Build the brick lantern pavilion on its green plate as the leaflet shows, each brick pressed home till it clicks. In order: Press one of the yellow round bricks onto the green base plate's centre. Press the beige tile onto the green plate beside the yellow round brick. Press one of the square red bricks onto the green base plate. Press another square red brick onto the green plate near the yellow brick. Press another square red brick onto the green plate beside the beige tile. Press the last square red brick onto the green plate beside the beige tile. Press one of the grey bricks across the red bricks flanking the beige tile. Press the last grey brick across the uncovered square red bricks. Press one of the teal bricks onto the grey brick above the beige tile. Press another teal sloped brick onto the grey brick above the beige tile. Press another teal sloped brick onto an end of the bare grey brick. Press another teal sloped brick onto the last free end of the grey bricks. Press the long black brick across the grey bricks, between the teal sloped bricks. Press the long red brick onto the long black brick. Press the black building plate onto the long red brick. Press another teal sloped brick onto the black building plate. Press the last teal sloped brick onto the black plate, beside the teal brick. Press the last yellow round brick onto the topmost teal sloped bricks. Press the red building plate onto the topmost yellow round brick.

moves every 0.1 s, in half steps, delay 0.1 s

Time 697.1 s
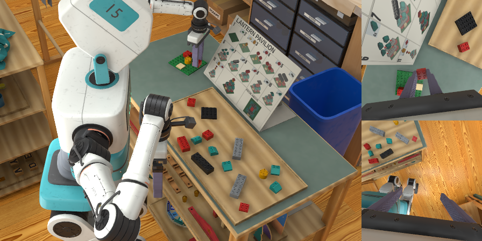C544 R494774470500600500502500400128e473737405 L529831676500600499452500412030e454759671

L517504591502530499500
L528518569502526499500
L527532547504520500500
L518532524504512500500
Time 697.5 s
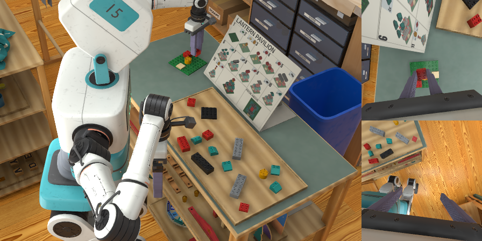C544 R494774470500600500502500400128e473737405 L530833695500600498435499424030e460759670

L508524507502506499500
L503516501
L501512497
L501510497
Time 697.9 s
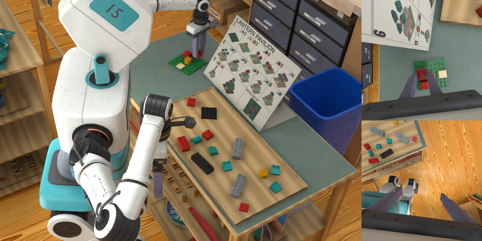C544 R494774470500600500502500400128e473737405 L532838699500600500430500428030e464760670

hold
hold
L500500500
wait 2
L502516499
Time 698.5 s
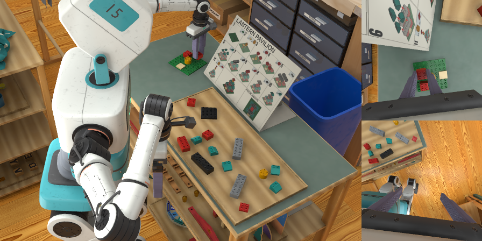C544 R494774470500600500502500400128e473737405 L532840698500600500430500428030e464760670

L501530497
L502528499
L500520500
L500514500e503496501
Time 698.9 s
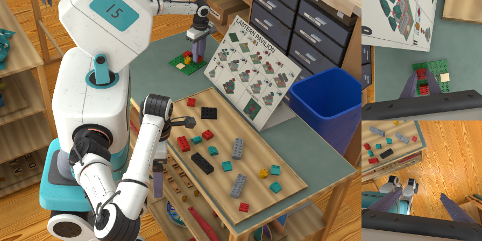C544 R494774470500600500502500400128e473737405 L533845698500600500430500428030e465761669

L500510500
L500504500
hold
hold
L500512500
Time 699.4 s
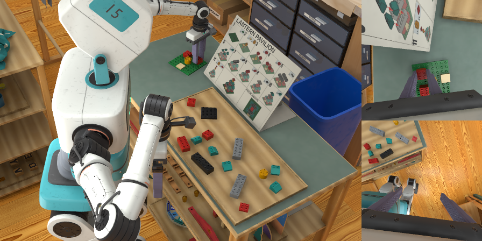C544 R494774470500600500502500400128e473737405 L532846698500600500430500428030e465761669

L500520500
L500520500
hold
L500510500
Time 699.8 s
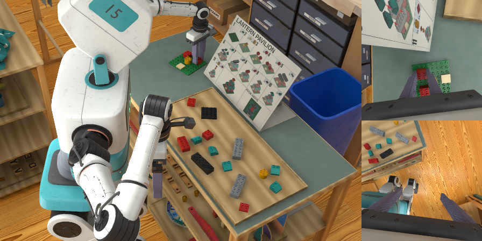C544 R494774470500600500502500400128e473737405 L532847698500600500431500428030e466761669

L500502500
hold
L500500500
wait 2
L500500500500500500510
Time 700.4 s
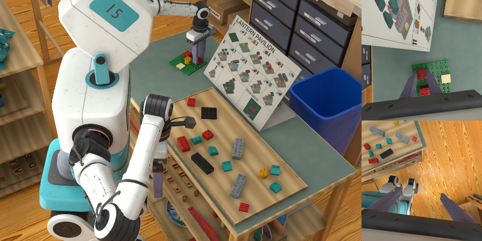C544 R494774470500600500502500400128e473737405 L533847698500600500430500428030e465761669

L500500500500500500509
hold
hold
L500492500
L500478500
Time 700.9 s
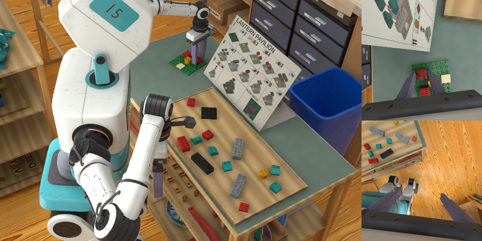C544 R494774470500600500502500400128e473737405 L532847698500600500430500428040e465761669

L498458488500496500504
L495440466500488500500
L492440440500480500507
L489456416498478501500
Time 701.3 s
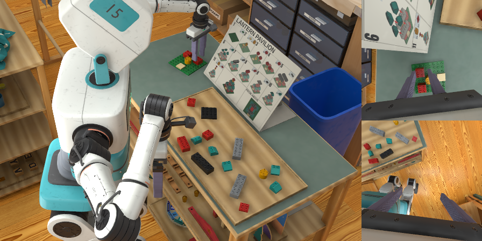C544 R494774470500600500502500400128e473737405 L532838694501600500434501425039e461759670

L488474401498478501504
L486486393498476501500
L486494391498476501504
L486498391498476501500
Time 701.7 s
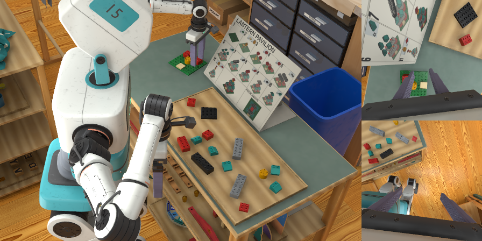C544 R494774470500600500502500400128e473737405 L529831674501600501448501415050e454759671

L487502392497478502500
L487504392497478502500
L486508391498476501500
Re498500501 L486512391498476501500e529492495
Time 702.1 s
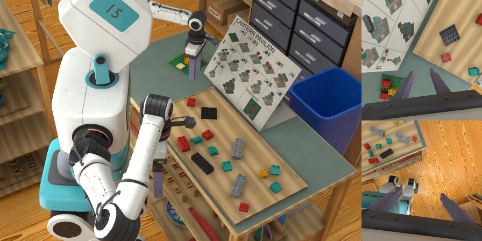C544 R494774470500600500502500400128e473737405 L527831650501600501464501407054e454759671

L488516401497478502500
L490522421498482501500
L492530445498488501500
L497528474498494501500
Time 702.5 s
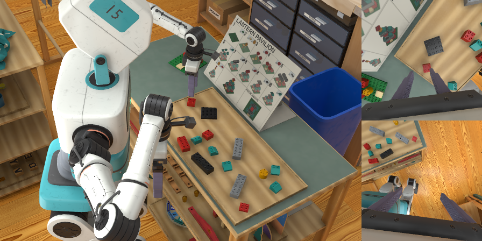C544 R494774470500600500502500400128e473737405 L524834629501600501479501402054e461758670

L500520496
L500514500
L500508500
hold
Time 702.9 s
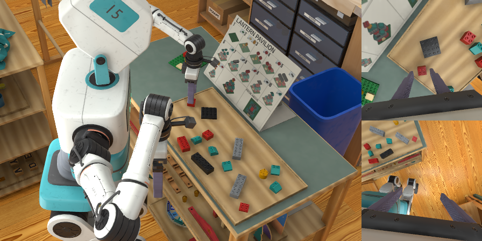C544 R494774470500600500502500400128e473737405 L523839626500600501482501402054e464759669

hold
hold
L502514499500500500491
L502528499500502500500
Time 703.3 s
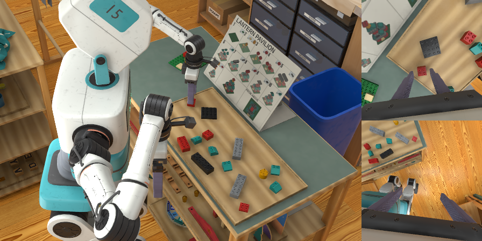C544 R494774470500600500502500400128e473737405 L524840626500600500482500402054e464759670

L502528499
L500518500
L499512498499500498491
hold
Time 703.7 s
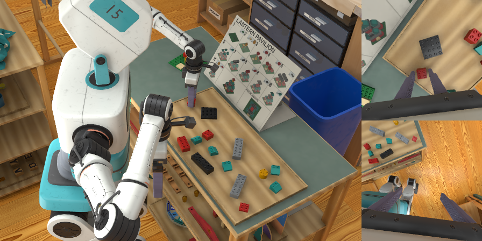C544 R494774470500600500502500400128e473737405 L524845626500600500481500402039e465760669

L500502500500500500500
hold
L500500500500500500461
hold
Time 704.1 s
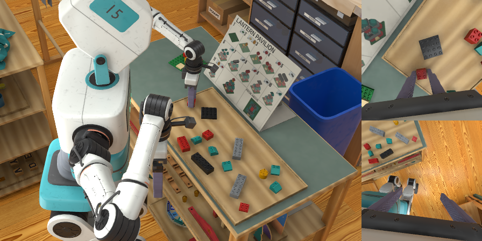C544 R494774470500600500502500400128e473737405 L524846626500600500481500402031e465760669

hold
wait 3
L500488500
L499472503500498500500
L497452515500492500500
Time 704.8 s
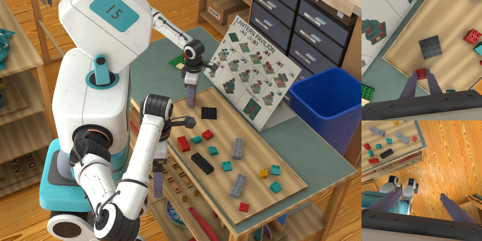C544 R494774470500600500502500400128e473737405 L524844626501600500481500402030e464760669

L494440533500482500500
L488452560500474500500
L484472581499468503500
L482486590499466503500
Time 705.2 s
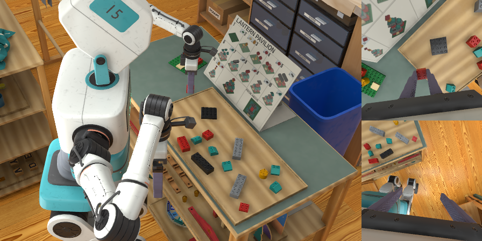C544 R494774470500600500502500400128e473737405 L522833636501600500497500400030e457759671

L483492592500464500500
L482496593502464499500
L482498593503466501500
L483500592503466501500
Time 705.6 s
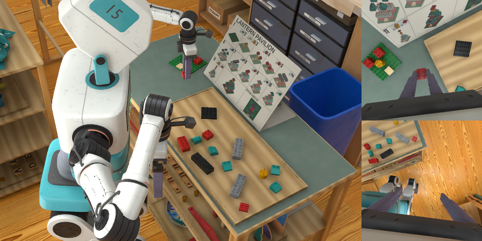C544 R494774470500600500502500400128e473737405 L518831656501600499524499403030e445760672

L483502592502466499500
L482502593502466499500
L482504593500466500500e486508499
L482508590501466502500e494508497
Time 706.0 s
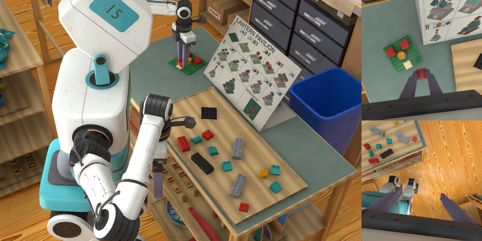C544 R494774470500600500502500400128e473737405 L514832677501600499548499412030e439761672

L483510588503466501500
L486516577502470499500
L487524562502476499500
L493524536503484501500
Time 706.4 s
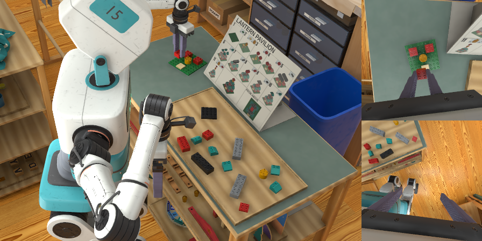C544 R494774470500600500502500400128e473737405 L510835695501600499568499427030e438762672

L498520513503492501500
L501516502
L502514499
L502510499
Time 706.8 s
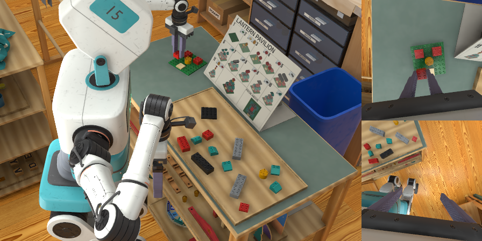C544 R494774470500600500502500400128e473737405 L510839698500600501572500430030e439762672

hold
L500502500
hold
hold
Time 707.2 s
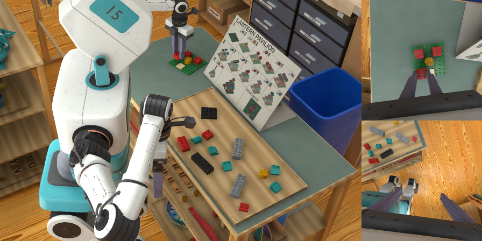C544 R494774470500600500502500400128e473737405 L510840698500600501572500430030e440762672

hold
L499512503
L499526503
L499528503
L500520500
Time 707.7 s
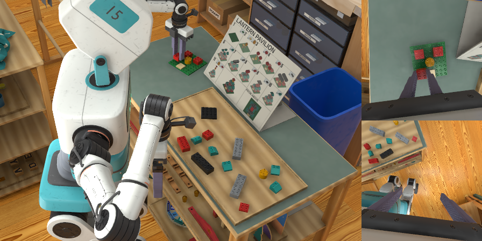C544 R494774470500600500502500400128e473737405 L510843698500600501572500430030e440762672

L500512500
L502506499
L502504499
L502506499
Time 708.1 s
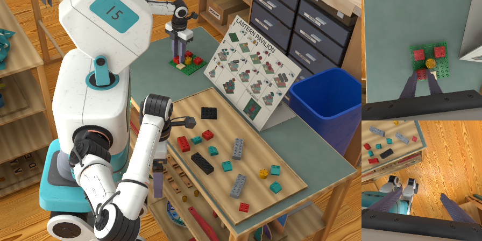C544 R494774470500600500502500400128e473737405 L510846698500600501572500430030e441762672

L500506500
hold
hold
L500514500
L500520500
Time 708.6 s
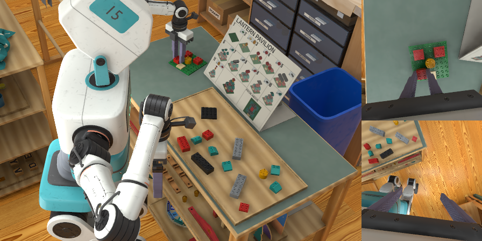C544 R494774470500600500502500400128e473737405 L510846698500600501572500430030e441762672

L500520500
hold
L500510500
L500502500
hold
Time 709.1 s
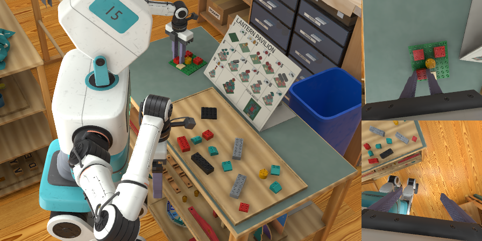C544 R494774470500600500502500400128e473737405 L510847698500600501572500430030e441762672

hold
hold
L500502500500500500510
L500502500500500500509
hold
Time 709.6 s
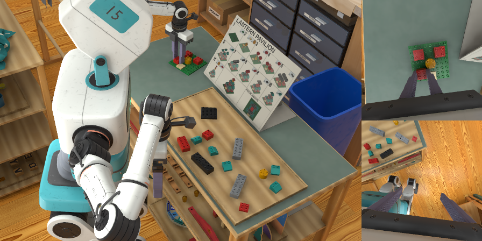C544 R494774470500600500502500400128e473737405 L510847698500600501572500430030e441762672

hold
hold
hold
L500492500
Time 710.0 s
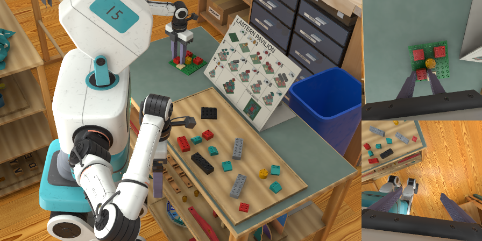C544 R494774470500600500502500400128e473737405 L510847698500600501572500430039e441762672

L500482500
L503464494
L504444479
L509438456500502500504
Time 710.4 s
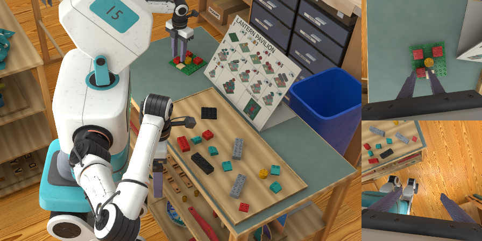C544 R494774470500600500502500400128e473737405 L510841697501600501572500430039e440762672

L519452427
L522470409498502501506
L523482402498504501500
L523490399
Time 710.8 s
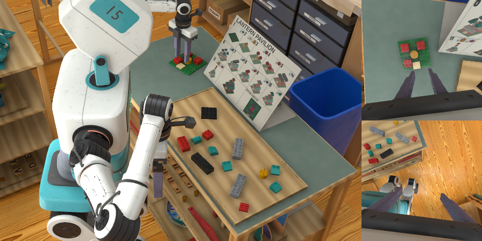C544 R494774470500600500502500400128e473737405 L514832681501600501571500429045e439761672

L523496399498502501500
L524500401498502501505
L526500400498504501500
L525500398
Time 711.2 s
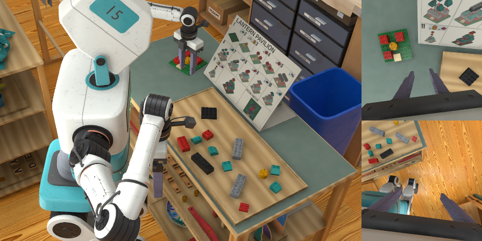C544 R494774470500600500502500400128e473737405 L520831658500600501569501428050e444761672

L523500399497502499500
L524500401497502499504e558494493
Re497496499 L524500401498504501500e567490488
L523502399e573494482
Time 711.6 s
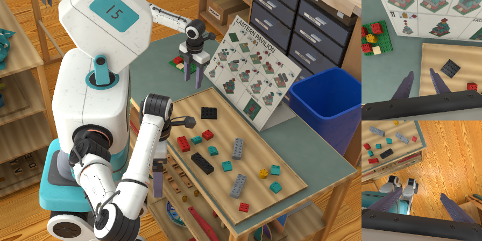C544 R494774470500600500502500400128e473737405 L525831636500600501568500427054e456760671

L524500401499502498500e573498479
L524498401499502498500e575496474
L524500401498504501500e580496466
L526502400498504501500e582492458
